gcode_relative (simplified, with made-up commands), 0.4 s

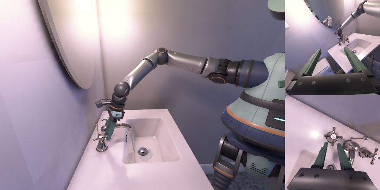R 473 -572 932, 27 -20 -94, -42 -91 7, 32. L 333 -24 1246, 35 -91 -21, -91 -28 -29, 80. Camera 779 -90 1318, -71 -62 -32, -65 76 0

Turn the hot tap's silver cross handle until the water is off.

T1 G91 G1 X3.0 Y-2.4 Z-7.7
